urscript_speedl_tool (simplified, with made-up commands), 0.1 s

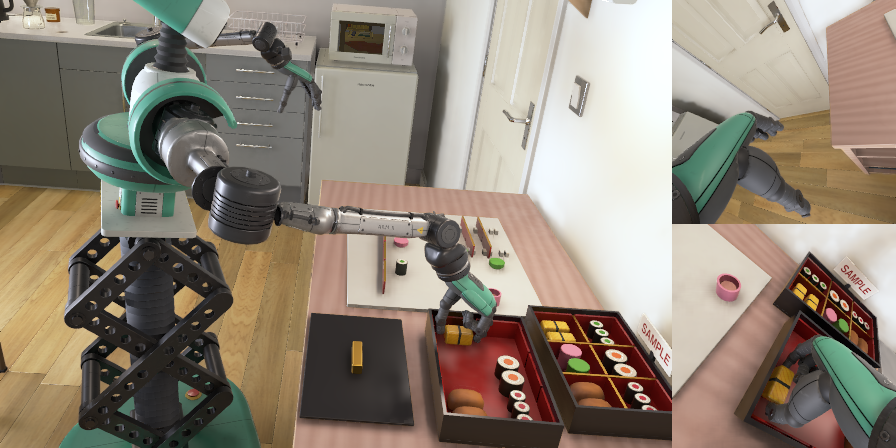R 274 657 959, -16 99 1, 99 16 -5, 35, tips 15 12 125, 15 81 125, 7 43 74, -10 41 65, -22 40 58. L -70 478 1762, 0 100 0, -88 0 -48, 96, tips 15 12 123, 21 -106 124, 4 -106 125, -13 -107 122, -28 -104 102. Base. Camera 689, 3 43 90, 100 -7 0

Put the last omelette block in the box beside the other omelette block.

right: speedl(in_tool([-0.002, 0.002, -0.029, 0.60, 0.00, 0.00]), a=5)
right: rq_move(162)
right: set_thumb([0.000, 0.000, 0.000])
right: set_index([0.000, 0.000, 0.000])
right: set_middle([0.000, 0.000, 0.000])
right: set_ring([0.000, 0.000, 0.000])
right: set_little([-0.001, -0.010, 0.007])
left: speedl(in_tool([0.000, 0.000, 0.000, 0.00, 0.00, 0.00]), a=5)
left: rq_move(0)
left: set_thumb([0.000, 0.000, 0.000])
left: set_index([0.000, 0.000, 0.000])
left: set_middle([0.000, 0.000, 0.000])
left: set_ring([0.000, 0.000, 0.000])
left: set_little([0.000, 0.000, 0.000])
set_base([0.000, 0.000, 0.00])
